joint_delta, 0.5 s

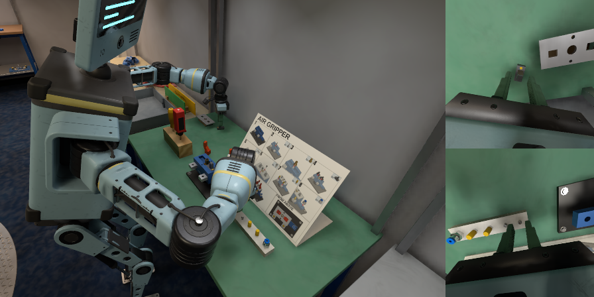R joints 93 60 -81 113 -100 87 -141, 442 -299 909, -1 1 -100, -22 98 1, 23. L joints 103 38 -91 70 86 -82 20, 599 295 899, 0 -1 -100, 21 98 -1, 34. Torso joints 453. Base. Camera 165 -822 1578, 31 75 -58, 93 -36 3

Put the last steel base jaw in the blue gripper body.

L482495499490492516496500 B500500500
